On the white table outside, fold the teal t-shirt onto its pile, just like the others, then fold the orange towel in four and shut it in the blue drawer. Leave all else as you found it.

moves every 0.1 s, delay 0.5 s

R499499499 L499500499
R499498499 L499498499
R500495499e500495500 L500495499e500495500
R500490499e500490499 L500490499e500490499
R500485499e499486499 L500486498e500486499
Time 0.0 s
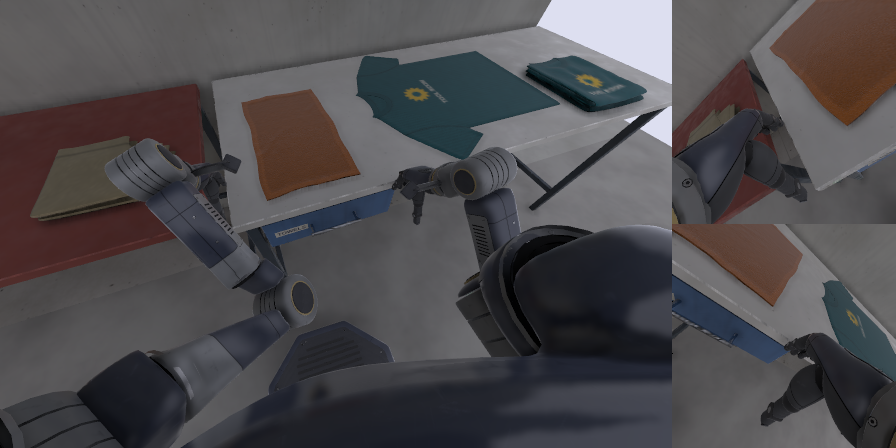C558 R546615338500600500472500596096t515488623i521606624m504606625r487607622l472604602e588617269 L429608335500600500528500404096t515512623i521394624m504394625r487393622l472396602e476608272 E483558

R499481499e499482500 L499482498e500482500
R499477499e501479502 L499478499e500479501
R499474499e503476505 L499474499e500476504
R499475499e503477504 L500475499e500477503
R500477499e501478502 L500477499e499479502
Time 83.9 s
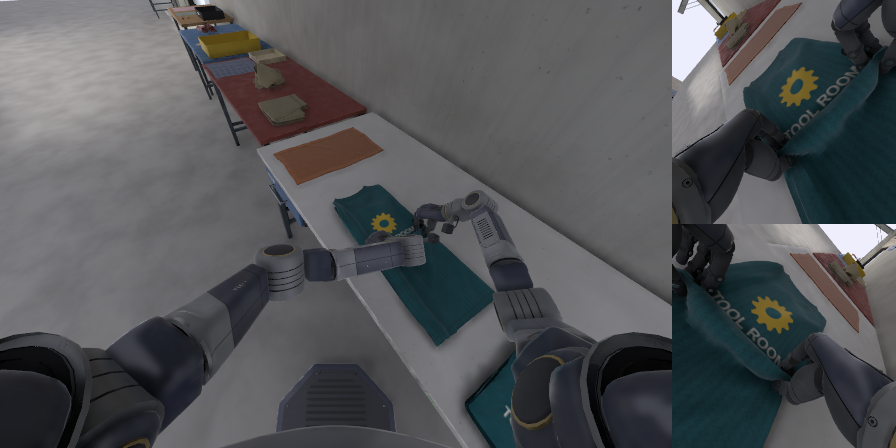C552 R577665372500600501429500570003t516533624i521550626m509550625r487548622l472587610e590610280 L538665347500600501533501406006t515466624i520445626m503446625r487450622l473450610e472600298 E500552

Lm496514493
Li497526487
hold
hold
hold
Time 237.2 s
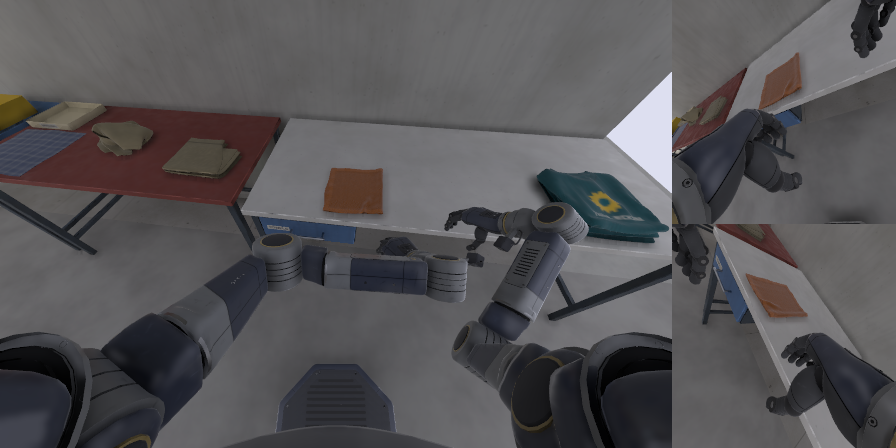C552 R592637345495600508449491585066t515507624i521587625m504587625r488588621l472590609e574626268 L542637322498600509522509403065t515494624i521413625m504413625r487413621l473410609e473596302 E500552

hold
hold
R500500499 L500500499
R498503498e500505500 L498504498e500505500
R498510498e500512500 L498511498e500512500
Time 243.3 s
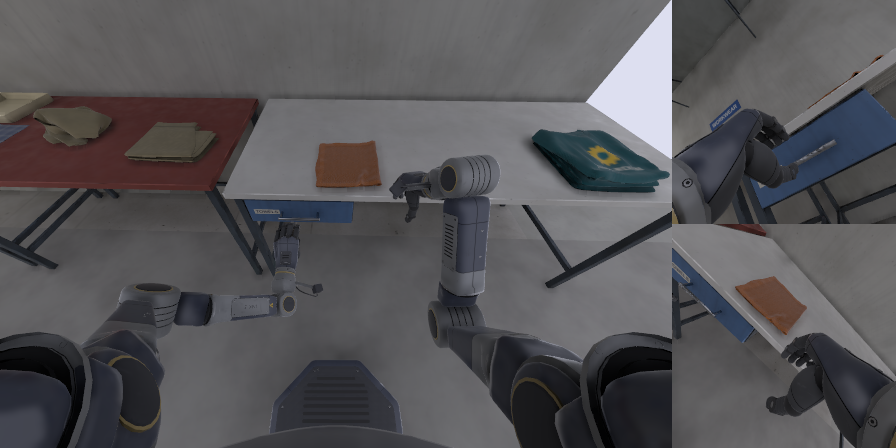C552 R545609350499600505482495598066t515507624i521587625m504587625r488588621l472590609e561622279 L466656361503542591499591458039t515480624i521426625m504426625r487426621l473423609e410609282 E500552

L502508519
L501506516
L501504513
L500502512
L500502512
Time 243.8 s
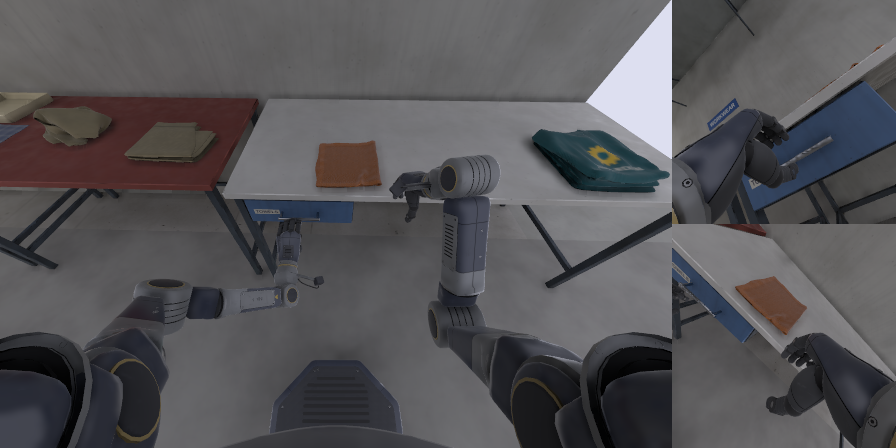C552 R545610350499600505482495598066t515507624i521587625m504587625r488588621l472590609e561622279 L467660369503542591499591458039t515480624i521426625m504426625r487426621l473423609e415610285 E500552

L500503512
L500503511
L501503511
L501502511
L500501507
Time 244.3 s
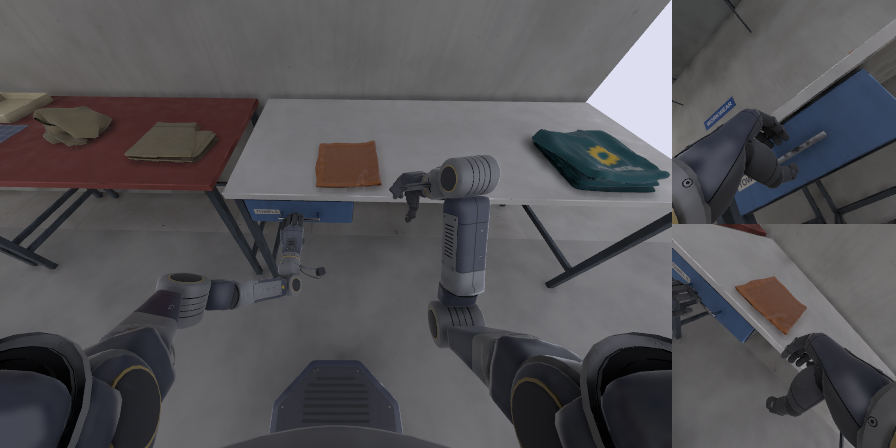C552 R545609350499600505482495598066t515507624i521587625m504587625r488588621l472590609e561622279 L468663379503542591499591458039t515480624i521426625m504426625r487426621l473423609e423611288 E500552

hold
hold
hold
hold
L500498500
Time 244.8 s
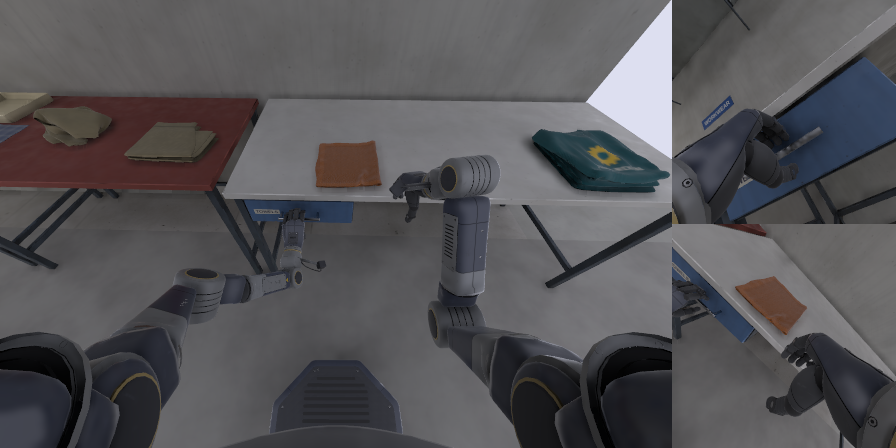C552 R545610350499600505482495598066t515507624i521587625m504587625r488588621l472590609e561622279 L468665386503542591499591458039t515480624i521426625m504426625r487426621l473423609e429611291 E500552

hold
L500498499
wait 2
Lt500498500i500502500m500502500r500502500l500502500
Lt500496500i500505500m500505500r500505500l500504500
Ll500504500
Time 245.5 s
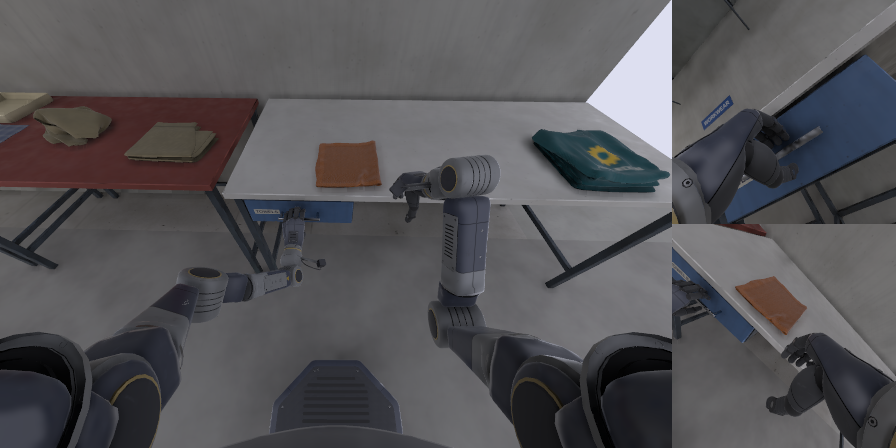C552 R545610350499600505482495598066t515507624i521587625m504587625r488588621l472590609e561622279 L468665386503542591499591458039t515480624i521426625m504426625r487426621l473423609e430611291 E500552

Lt500496500i500505500m500505500r500504500l500504500
Lt500497500i500505500m500505500r500504500l500505500
Lt500497500i500505500m500505500r500504500l500505500
Lt499497500i500505500m500505500r500504500l500505500
Lt499497500i500505500m500505500r500504500l500505500
Lt500496500i500505500m500505500r500504500l500505500
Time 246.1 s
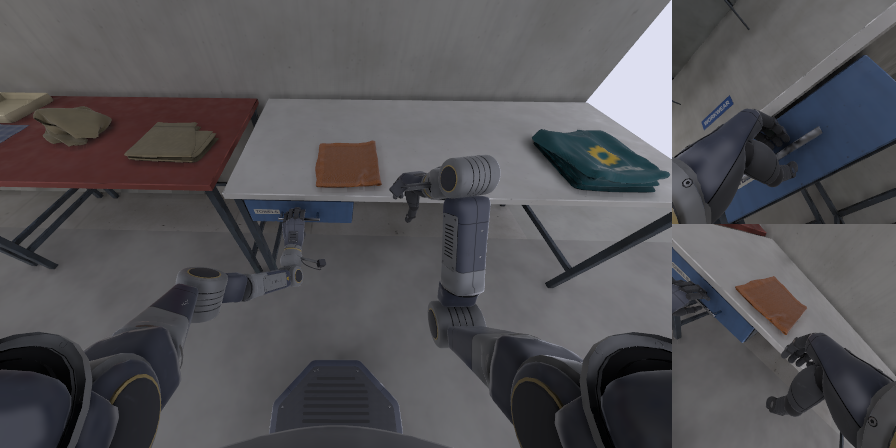C552 R545610350499600505482495598066t515507624i521587625m504587625r488588621l472590609e561622279 L468665386503542591499591458032t515477624i521430625m504430625r487430621l472427609e430611291 E500552

Lt500496500i500505500m500505500r500504500l500506500
Lt500496500i500505500m500505500r500505500l500506500
Lt500496500i500505500m500505500r500505500l500506500
Lt500496500i500506500m500505500r500505500l500506500
Lt500496500i500506500m500505500r500505500l500505500
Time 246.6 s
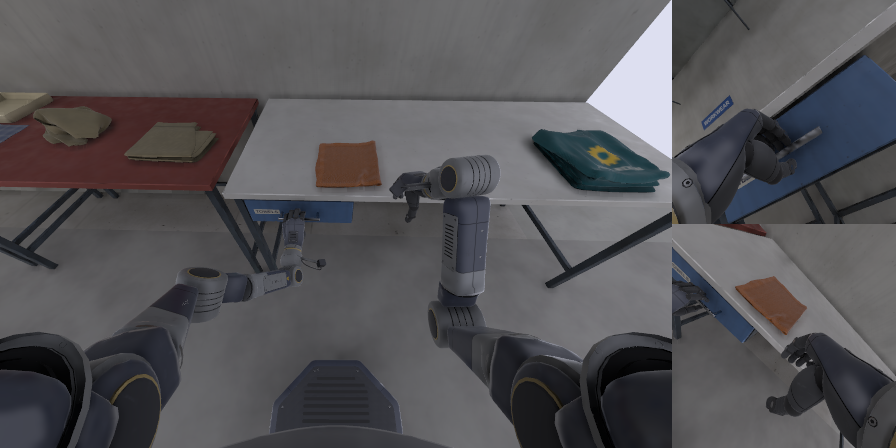C552 R545610350499600505482495598066t515507624i521587625m504587625r488588621l472590609e561622279 L468665386503542591499591458020t515472624i521438625m504437625r487436621l472434609e430611291 E500552

Lt500496500m500504500r500505500
Lt500498500i500502499r500505500
Lt501488496i499509496m500502498r500507500l501502499
Lt503473488i498517492m501506496r501504498l501502499
Lt505461478i498522489m501509494r502507497l501503499
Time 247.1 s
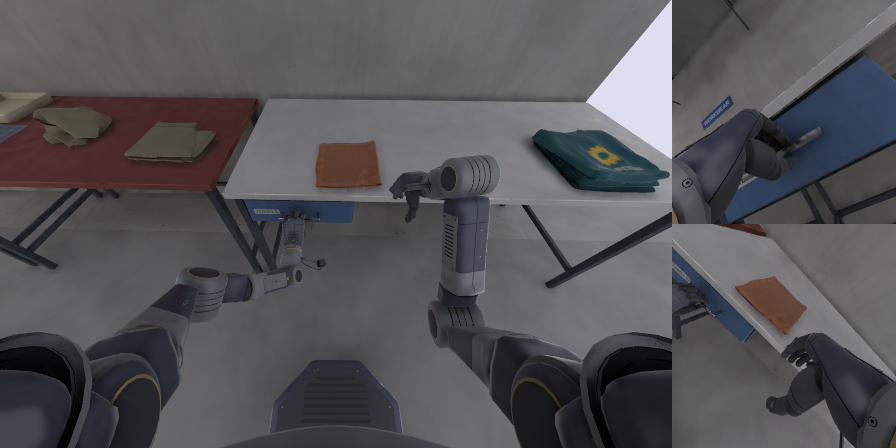C552 R545610350499600505482495598066t515507624i521587625m504587625r488588621l472590609e561622279 L468665386503542591499591458006t515466624i521445626m504445625r487443621l472444609e430611291 E500552

Lt505463479r502507497
Lm500507497r501506497
Lt505465480i497521489m500506497l501504499
Lr501506497
hold
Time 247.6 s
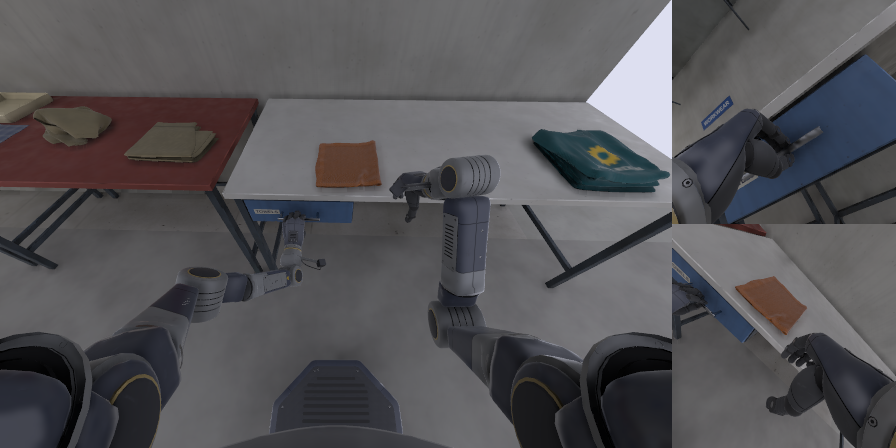C552 R545610350499600505482495598066t515507624i521587625m504587625r488588621l472590609e561622279 L468665387503542591499591458000t515463624i523450625m504450624r487448623l472446609e430611291 E500552

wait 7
Lt506465481m501504498r501507496l502505498
hold
hold
L500497493
L500497488
L500497485
L500497482t505465480i498522489m500507495r501506497l501503499
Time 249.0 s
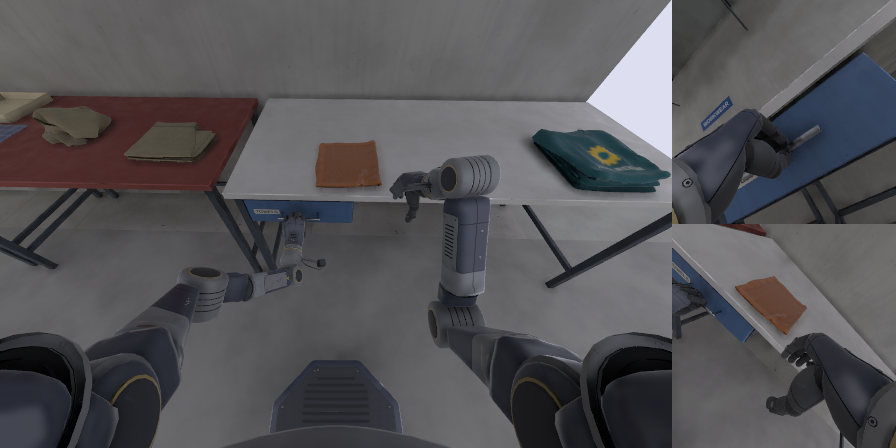C552 R545610350499600505482495598066t515507624i521587625m504587625r488588621l472590609e561622278 L468665386502542591498591458000t515461623i520450625m504452624r487449622l472446609e430611291 E500552

L500497481
L500497482
L500497483
L500497484
L501497484
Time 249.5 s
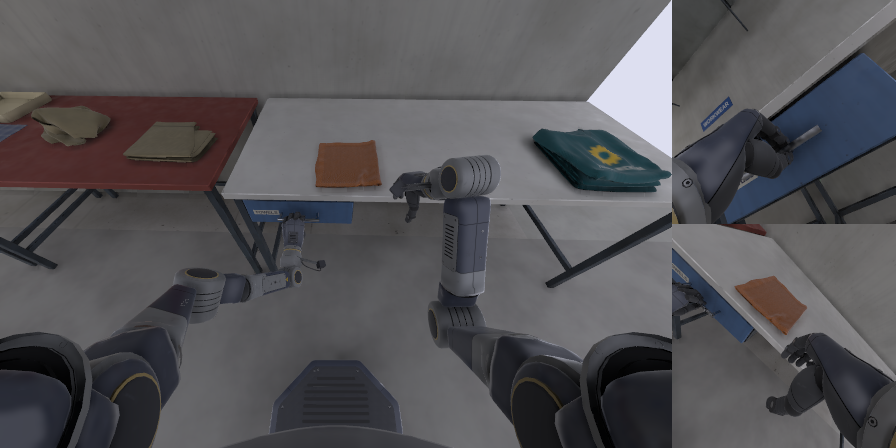C552 R545610350499600505482495598066t515507624i521587625m504587625r488588621l472590609e561622278 L468665384502543590498591458000t515461623i521450625m505452624r487449622l472446609e428611289 E500552

L501497484
L501497483
L501497483
L501497483
L501497484e495500498
